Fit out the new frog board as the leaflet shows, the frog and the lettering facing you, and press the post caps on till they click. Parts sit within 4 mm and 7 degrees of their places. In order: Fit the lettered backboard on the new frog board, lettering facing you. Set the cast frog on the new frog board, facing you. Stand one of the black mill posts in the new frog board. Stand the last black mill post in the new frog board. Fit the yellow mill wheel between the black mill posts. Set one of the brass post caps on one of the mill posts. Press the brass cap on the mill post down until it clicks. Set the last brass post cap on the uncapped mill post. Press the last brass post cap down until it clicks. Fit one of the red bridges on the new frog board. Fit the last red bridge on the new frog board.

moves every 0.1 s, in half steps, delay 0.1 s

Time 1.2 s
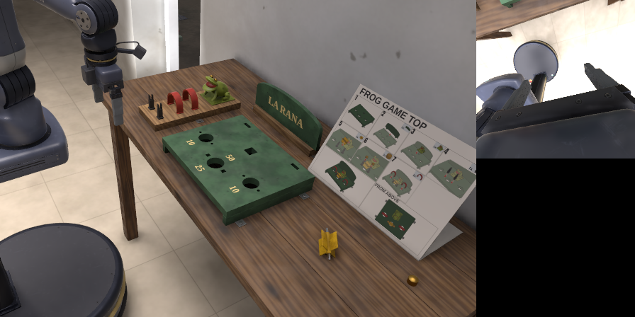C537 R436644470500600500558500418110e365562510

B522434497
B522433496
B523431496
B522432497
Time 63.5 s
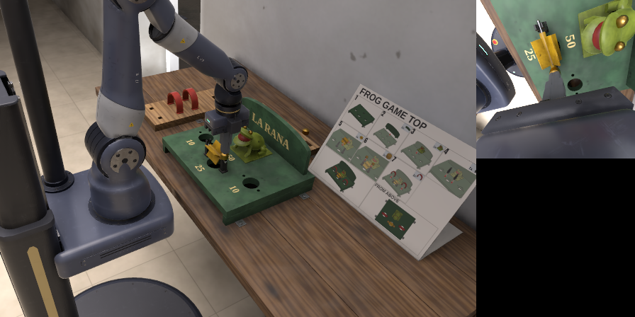C537 R502681493500600501584500555000e452563461

hold
R497500499
R501474502500504500500
R516446517501518497500
R534436535501534497500
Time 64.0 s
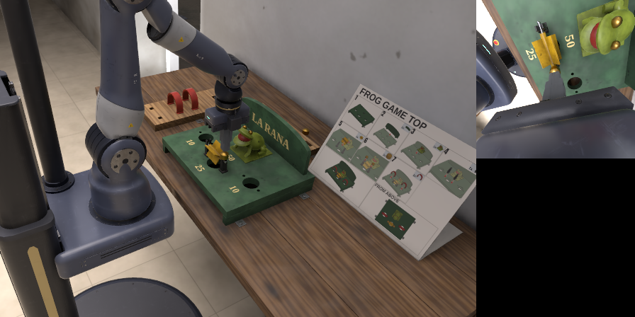C537 R504673495501600501588499547000e448562459

R556444560501546497500
R574454580504552498540
R584464592505550498540
R585474595505550496540
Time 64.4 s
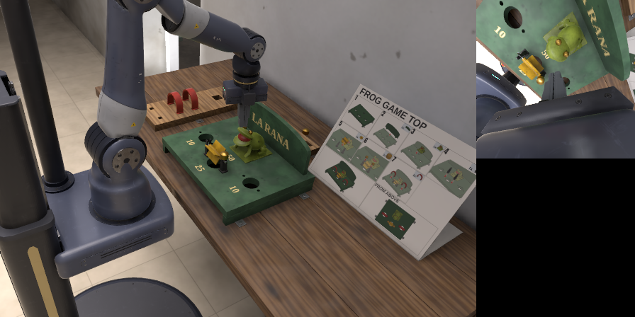C537 R518664510502600502599497516009e456564465

R588486596505550496537
R587494594505548498500
R587500594505546498500
R585508595505546498500
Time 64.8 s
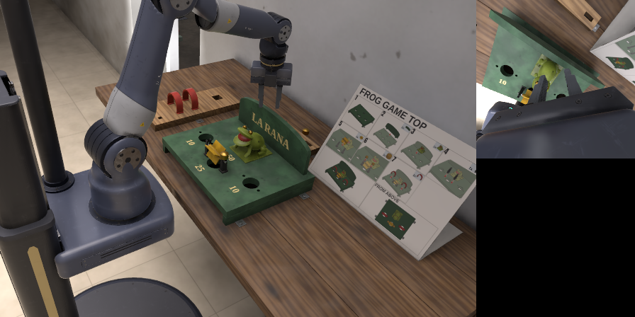C537 R537662531505600503598495480045e472572480

R585518595507546497500
R587526594508548498500
R585536591508548498500
R583550590507546497500
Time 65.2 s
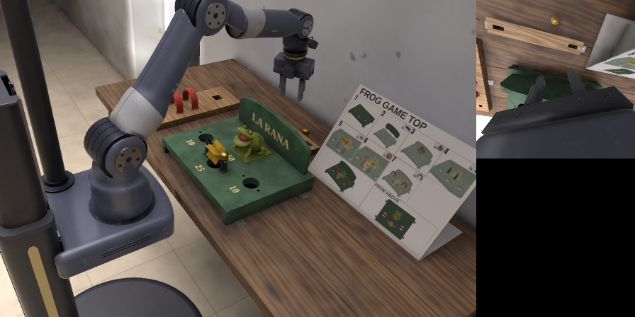C537 R556667551508600505584496447046e488588495

R575568582507544497500
R566582571508544498500
R552596551508538498500
R536604536505530498500
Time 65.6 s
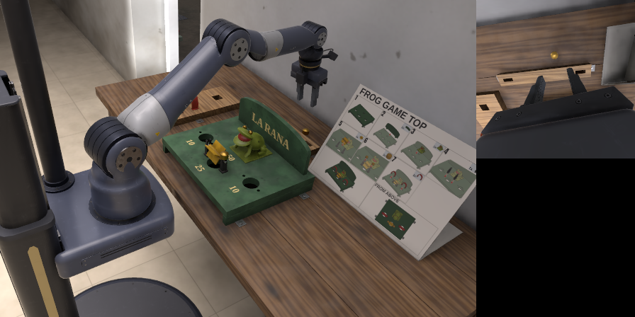C537 R570684566510599507563499423046e500613507

R520588519504520498500
R508562507504510498500
R502532499504504498500
hold
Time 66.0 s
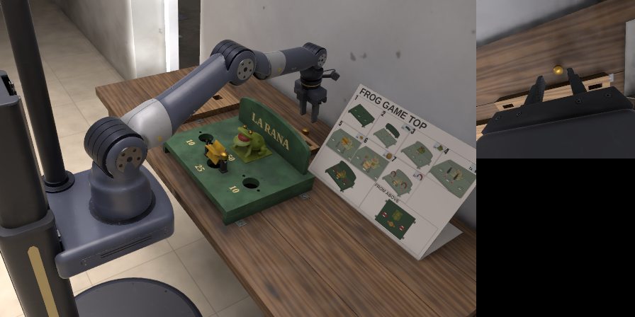C537 R572698569512599508555500417046e503623510

hold
R500500500500500500500
hold
R500510496500500500496
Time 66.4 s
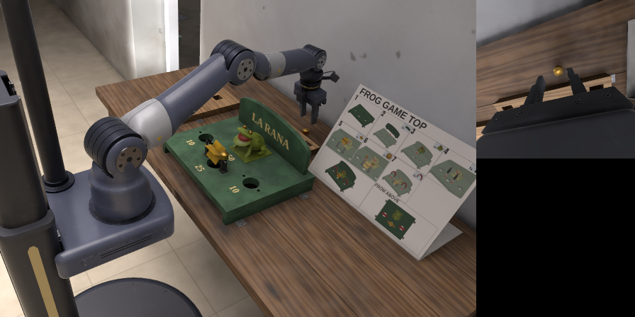C537 R572698569512599508555500416046e503623510

R501526493
R501540493
R500546496
R499542498
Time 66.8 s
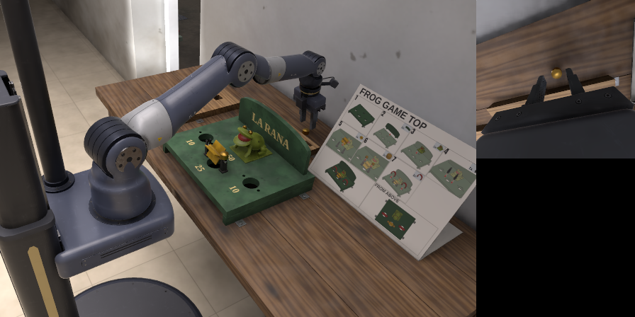C537 R573706568512599508555500416042e504625510

R499538498
R499528498
R499514498
R499504498
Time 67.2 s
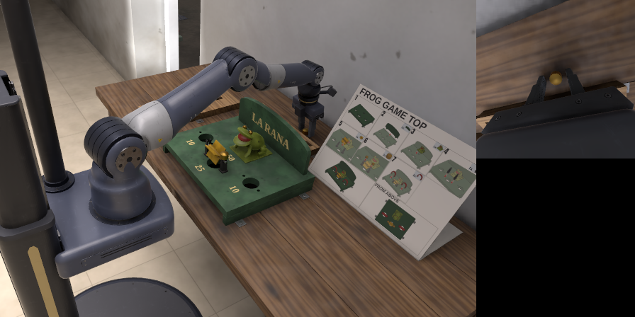C537 R573711568512599508555500416042e504627510

hold
R499500498498500501460
R500500500498500501460
R500502500500500500461
hold
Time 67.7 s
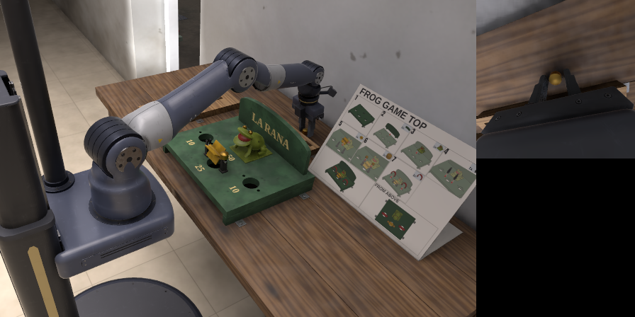C537 R573711568511599507555500416026e504628511

hold
hold
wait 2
R499486498
R497468499500502500500
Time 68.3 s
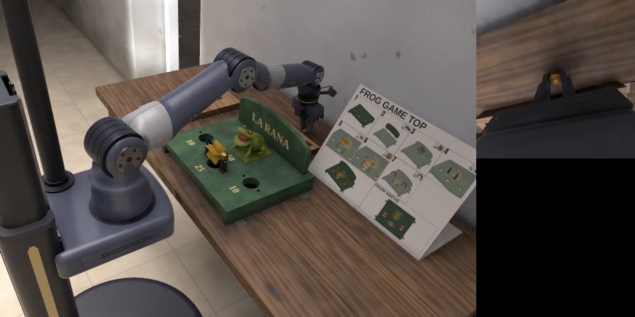C537 R573710568511599507555500416023e504627511

R497440497500506500500
R490416493500512500500
R479392483501520502500
R463384473499526503500
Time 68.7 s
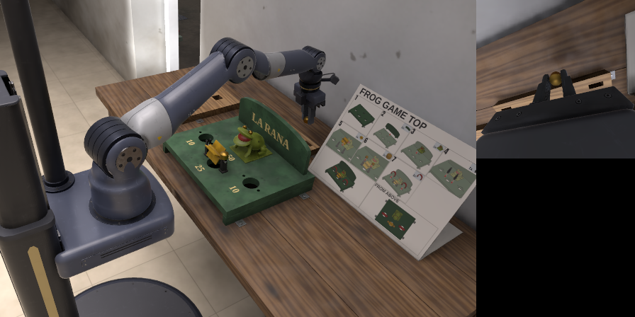C537 R571693566512599507547500412023e501616508

R445386461499534503500
R429400451500540504500
R414418438500544504500
R405438431497546503500
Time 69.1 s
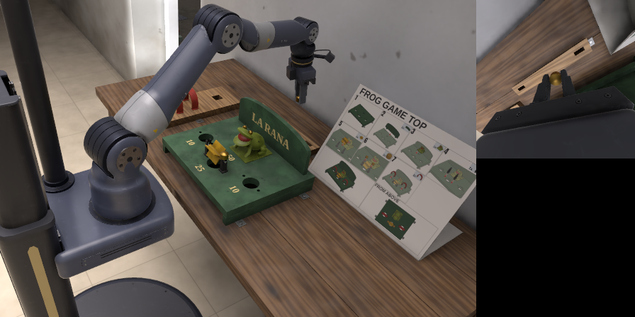C537 R557671557511599504520501402023e489592499

R395456425497550503500
R392470422499552503500
R388486419499552503500
R389496421499550503500
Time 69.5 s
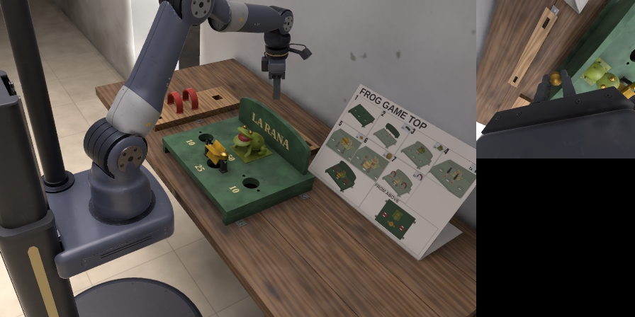C537 R534663541511599499483501401023e471574485

R389508421498550501500
R386518420498552501500
R389528421498554501500
R395534425497552499500
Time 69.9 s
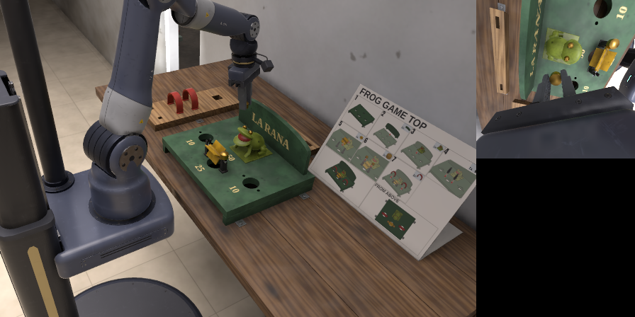C537 R507667522509599494443500418023e456565472

R401546429497554499500
R411556435497554499500
R441558457497542499500
R470550477499528498500
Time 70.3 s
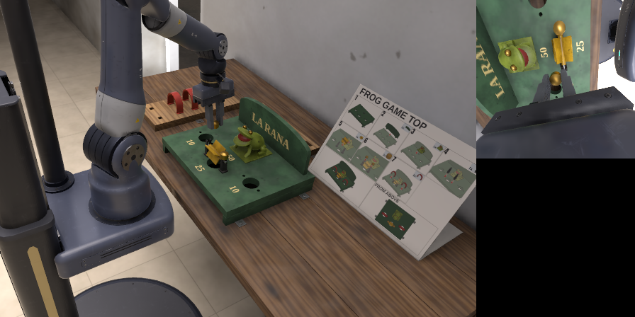C537 R491678511508599489419500442023e449563466

R490530492500514500500
hold
hold
hold
R503510501
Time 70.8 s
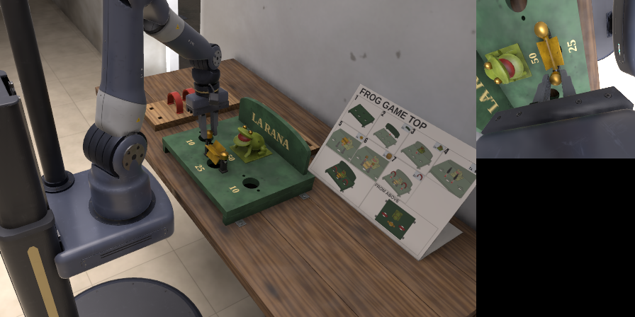C537 R490680510507599489416500445023e450563468

R503520501
R500520500
R500514500
R500516500
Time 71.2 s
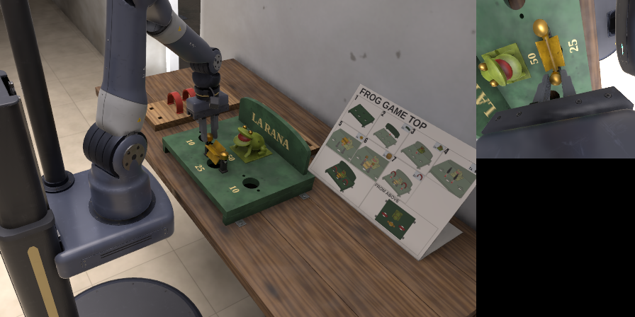C537 R490684511507599489416500445023e451564470

R500518500
R499512498
hold
hold
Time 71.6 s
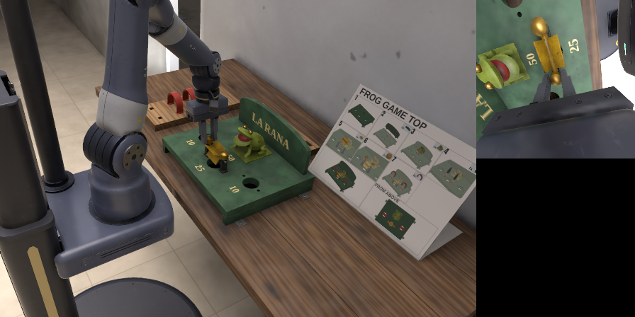C537 R490685511507599489416500445023e452564471

hold
R500506500500500500510
R500506500500500500508
hold
hold
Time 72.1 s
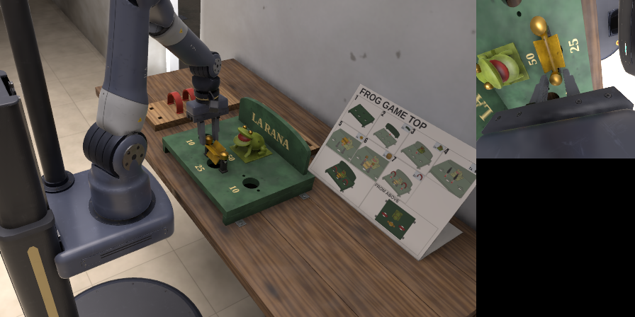C537 R490686511507599489416500445033e453565472

R500494500503500503500
R500482500510500508500
R500476500516500510500
R498478501515500509500
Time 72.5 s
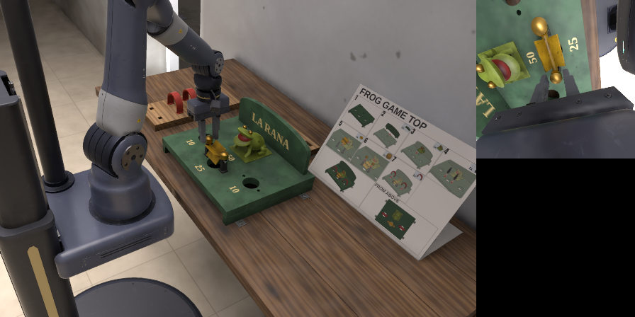C537 R490682511502600497416500445031e451563468

R498484501510500507500
hold
hold
hold
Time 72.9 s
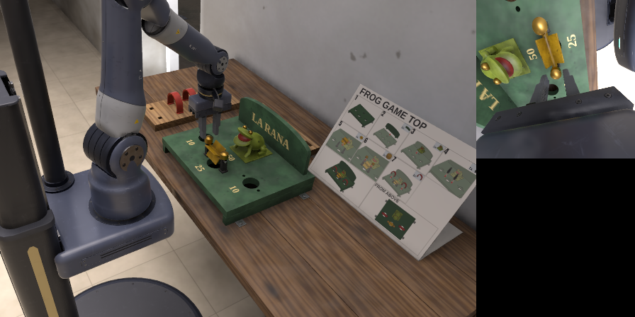C537 R490680511500600500416500445031e450563465

R500502500500500500469
hold
hold
hold
hold
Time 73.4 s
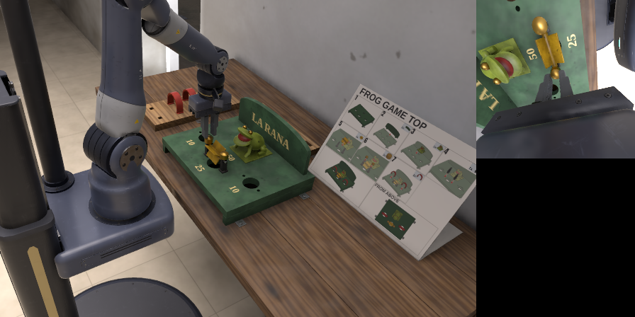C537 R490680511500600500416500445003e450563465

hold
R500506500
R500512500
R499518498
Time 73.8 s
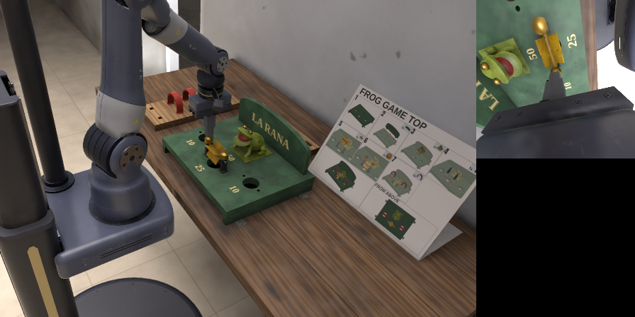C537 R490681511500600500416500445000e450563466

R499520498
R499524498
R499524498
hold
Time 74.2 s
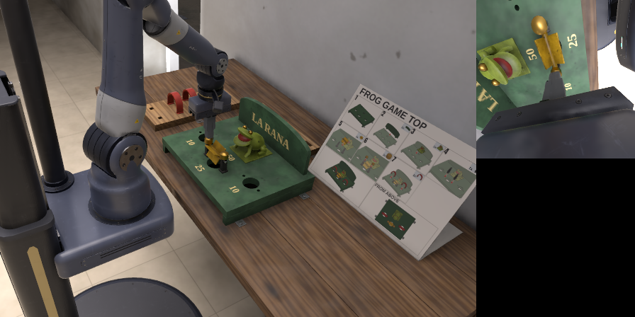C537 R490681511500600500416500445000e450563466

hold
R499498498
R498476501498496501500
R491468519500480500500
R482476541500462500500
R469488571500450500500
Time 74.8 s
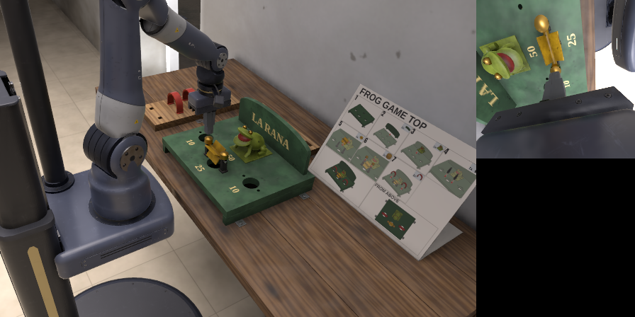C537 R488676515500600500425500433000e448563465

R458494596500440500540
R452500606500440500540
R451504610501442502540
R451508610501444502540
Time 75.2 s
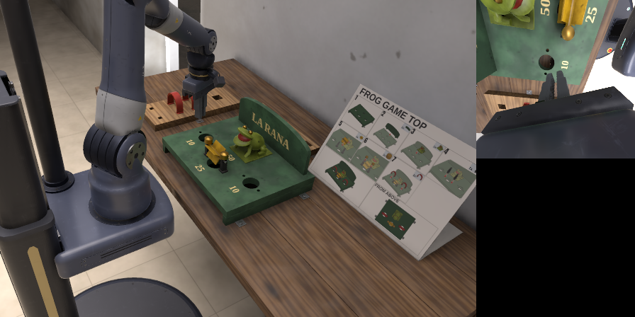C537 R478676538500600499461499408022e450565477

R450510611503444501540
R450512613503442501540
R451514608501444502540
R451516610500444500540
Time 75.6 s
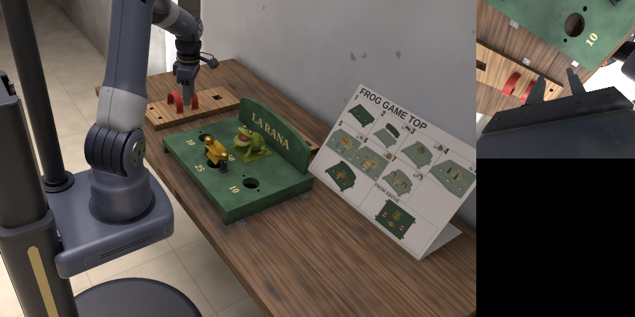C537 R469677559500600499497499400053e449572494

R451520608502442499540
R454524602503440501500
R463528587503444501500
R477530556501458502500
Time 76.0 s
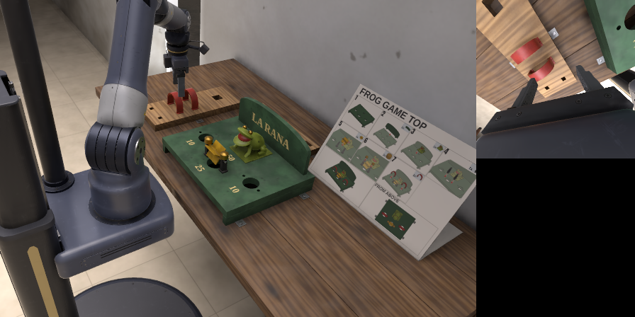C537 R458683584500600500544499410094e447582510

R489526525500474500500
R496516506502488499500
hold
hold
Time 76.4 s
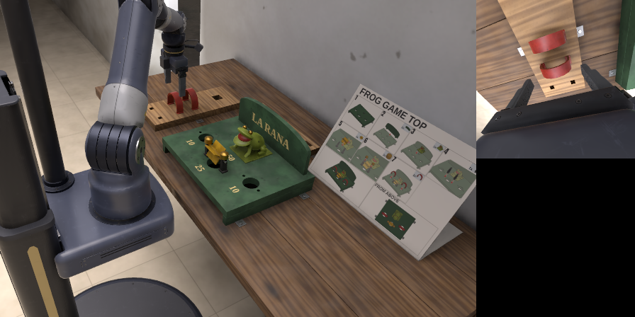C537 R456686587501600500555500416098e446585514

hold
hold
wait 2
R503502497
hold
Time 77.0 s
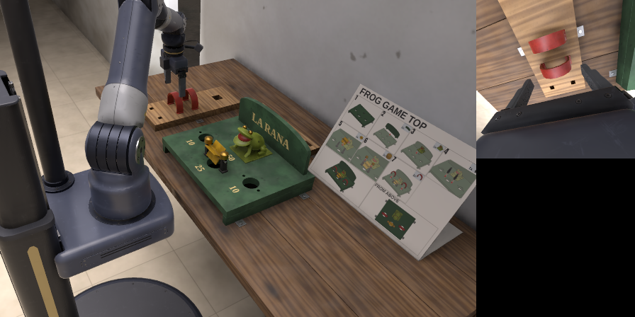C537 R457686587501600500555500416098e446585514

hold
R500500500
R500504500500500500494
R498524501
R498544501498498501500
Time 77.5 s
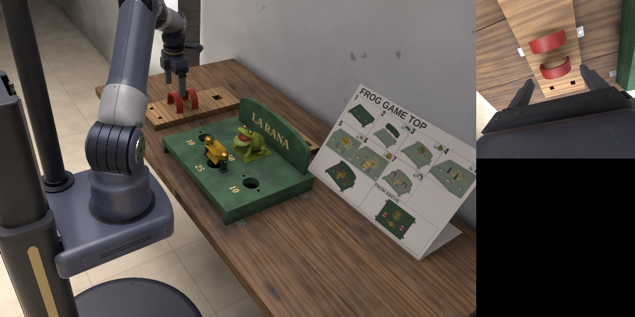C537 R457688587501600500555500416092e446586514

R499556498
R500556500
R500552500
R499546498503500501460
